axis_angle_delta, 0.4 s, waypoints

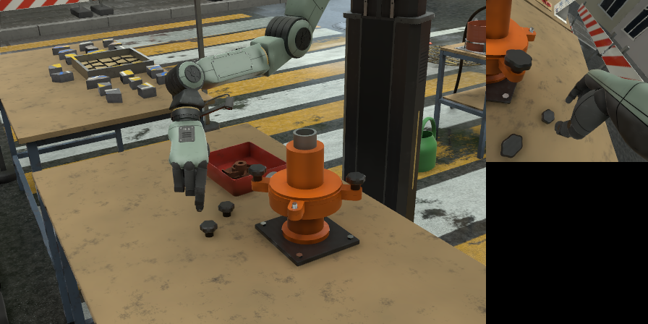R 767 44 881, 0 0 -100, 72 70 0, 31, tips 20 21 149, 20 91 150, 8 52 89, -13 48 79. Base. Camera 1483 853 1440, -66 -62 -41, -67 74 -5

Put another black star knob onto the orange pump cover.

position: -1.0 1.0 -6.1; rotation: -0.12 0.06 0.99 3.7; thumb: 0.0 -0.1 0.0; index: 0.0 0.0 0.0; middle: 0.0 0.1 -0.1; ring: 0.0 0.0 0.0
base: 0.0 0.0 0.0
